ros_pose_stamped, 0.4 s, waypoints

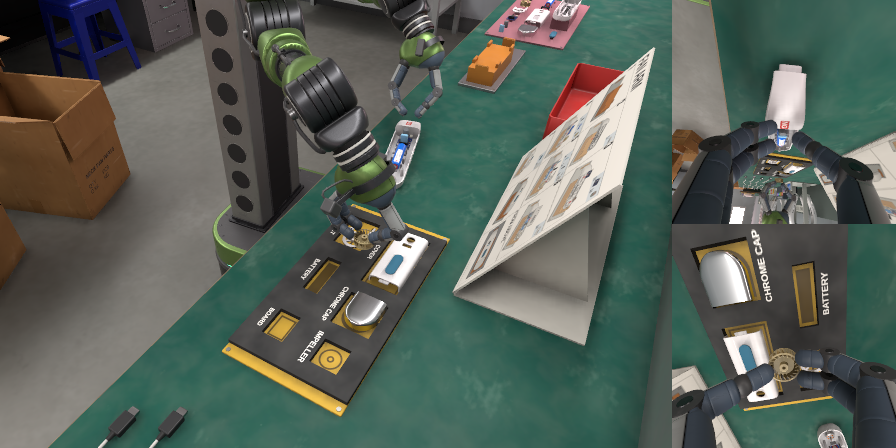R 461 -577 61, 0 5 -100, -99 17 1, 20, tips 0 -18 128, 12 19 131, -12 20 131. L 400 -188 75, 7 -55 -83, 99 13 0, 16, tips 0 17 145, 12 -16 146, -12 -16 146. Base. Camera 676 -1121 603, -33 68 -66, 90 43 0
right_pose: {position: {x: 0.4610, y: -0.5773, z: 0.0615}, orientation: {x: -0.645, y: 0.764, z: 0.021, w: 0.015}}
right_gripper: {position: 0.0204}
right_thumb: {thumb_x: 0.0000, thumb_y: -0.0182, thumb_z: 0.1283}
right_index: {index_x: 0.0115, index_y: 0.0189, index_z: 0.1311}
right_middle: {middle_x: -0.0115, middle_y: 0.0195, middle_z: 0.1311}
left_pose: {position: {x: 0.3996, y: -0.1884, z: 0.0750}, orientation: {x: 0.630, y: 0.720, z: -0.191, w: 0.218}}
left_gripper: {position: 0.0159}
left_thumb: {thumb_x: 0.0000, thumb_y: 0.0173, thumb_z: 0.1453}
left_index: {index_x: 0.0115, index_y: -0.0158, index_z: 0.1461}
left_middle: {middle_x: -0.0115, middle_y: -0.0157, middle_z: 0.1461}
base: {forward: 0.0000, left: 0.0000, turn_left: 0.000}

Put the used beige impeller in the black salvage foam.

right_pose: {position: {x: 0.4881, y: -0.7282, z: 0.0550}, orientation: {x: -0.556, y: 0.831, z: 0.003, w: 0.003}}
right_gripper: {position: 0.0056}
right_thumb: {thumb_x: 0.0000, thumb_y: 0.0077, thumb_z: 0.1073}
right_index: {index_x: 0.0115, index_y: -0.0036, index_z: 0.1166}
right_middle: {middle_x: -0.0115, middle_y: -0.0035, middle_z: 0.1161}
left_pose: {position: {x: 0.3993, y: -0.1863, z: 0.0751}, orientation: {x: 0.630, y: 0.719, z: -0.192, w: 0.222}}
left_gripper: {position: 0.0162}
left_thumb: {thumb_x: 0.0000, thumb_y: 0.0168, thumb_z: 0.1453}
left_index: {index_x: 0.0115, index_y: -0.0151, index_z: 0.1461}
left_middle: {middle_x: -0.0115, middle_y: -0.0158, middle_z: 0.1460}
base: {forward: 0.0001, left: 0.0000, turn_left: 0.000}
